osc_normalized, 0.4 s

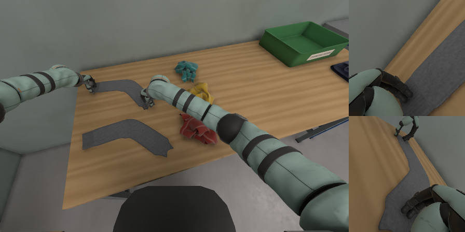R 570 135 14, 2 2 -100, 74 67 3, 34, tips 13 16 104, 18 62 105, 4 63 105. L 671 445 13, 4 1 -100, -98 -17 -4, 34, tips 13 -16 105, 18 -62 105, 4 -63 105. Base. Head 0 48. Camera 147 2 536, 55 0 -84, 0 -100 0

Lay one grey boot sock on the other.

[0.001, 0.000, -0.016, 0.000, 0.000, 0.000, 0.14, 0.000, 0.000, 0.000, 0.000, 0.000, 0.000, 0.000, -0.009, 0.000, -0.002, 0.000, -0.008, 0.000, 0.000, 0.000, 0.15, 0.000, 0.000, 0.000, 0.000, 0.000, 0.000, 0.000, 0.000, 0.000, 0.000, 0.000, 0.000, 0.000, 0.000]
